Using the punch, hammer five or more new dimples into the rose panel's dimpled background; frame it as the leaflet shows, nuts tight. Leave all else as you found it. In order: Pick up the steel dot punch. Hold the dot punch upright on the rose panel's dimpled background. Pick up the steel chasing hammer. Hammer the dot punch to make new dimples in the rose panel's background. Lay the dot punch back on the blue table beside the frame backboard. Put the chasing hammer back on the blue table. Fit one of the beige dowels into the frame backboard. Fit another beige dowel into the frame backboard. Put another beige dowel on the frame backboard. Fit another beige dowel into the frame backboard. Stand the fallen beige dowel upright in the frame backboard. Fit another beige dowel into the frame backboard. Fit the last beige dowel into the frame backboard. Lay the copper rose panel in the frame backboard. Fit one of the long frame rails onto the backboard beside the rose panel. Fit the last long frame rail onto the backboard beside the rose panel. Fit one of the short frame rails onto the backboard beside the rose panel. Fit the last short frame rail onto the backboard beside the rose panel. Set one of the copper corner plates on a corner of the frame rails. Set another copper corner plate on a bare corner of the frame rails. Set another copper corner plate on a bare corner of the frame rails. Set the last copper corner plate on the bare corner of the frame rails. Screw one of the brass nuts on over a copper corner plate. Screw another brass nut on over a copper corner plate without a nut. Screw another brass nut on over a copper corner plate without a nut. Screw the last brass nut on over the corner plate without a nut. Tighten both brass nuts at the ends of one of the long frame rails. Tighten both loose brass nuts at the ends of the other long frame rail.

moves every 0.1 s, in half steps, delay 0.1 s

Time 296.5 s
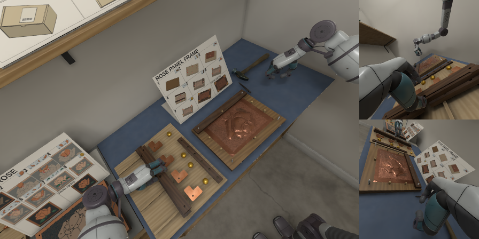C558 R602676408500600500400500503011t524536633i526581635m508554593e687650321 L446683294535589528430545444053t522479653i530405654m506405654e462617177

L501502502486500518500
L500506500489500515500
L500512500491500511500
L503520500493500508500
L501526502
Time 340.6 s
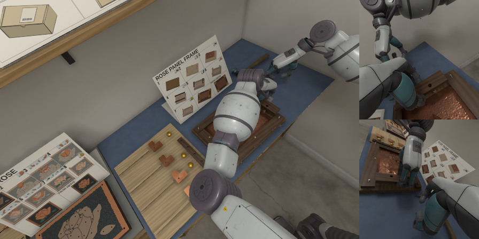C558 R602676408500600500400500503011t524536633i526581635m508554593e687650321 L576686380501600501421502439035t522470653i530415654m505414654e504634265

L499512498
L499502498
hold
hold
hold
hold
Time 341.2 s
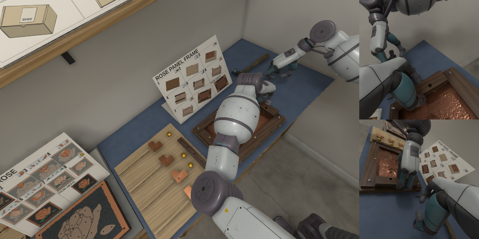C558 R602676408500600500400500503011t524536633i526581635m508554593e687650321 L576688380501600502421502439035t522470653i530415654m505414654e505635264

L498500501
hold
L498500501
L498506501
L500512500
L502512499
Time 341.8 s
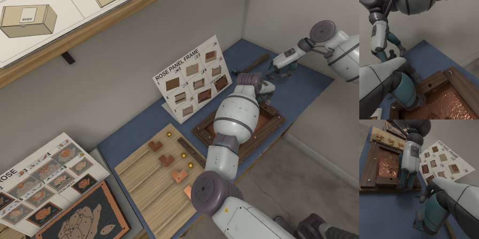C558 R602676408500600500400500503011t524536633i526581635m508554593e687650321 L576689380501600502421502439035t522470653i530415654m505414654e505635264

L500504500
hold
hold
L499508498500498500500
L499516498t500487497i499509498m501505499
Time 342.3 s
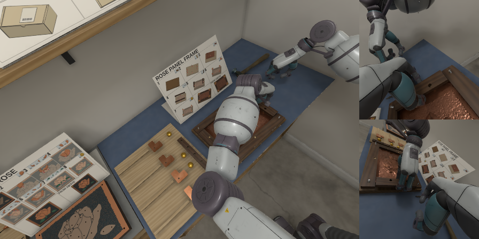C558 R602676408500600500400500503011t524536633i526581635m508554593e687650321 L576690380501600502421502439035t522470653i530415654m505414654e505636264

L500512500t500496500i500503500m500502500
Lt500501500i500499500m499500500
L500502500m500499500
Li500499500
Lt500501500i500499500m500499500
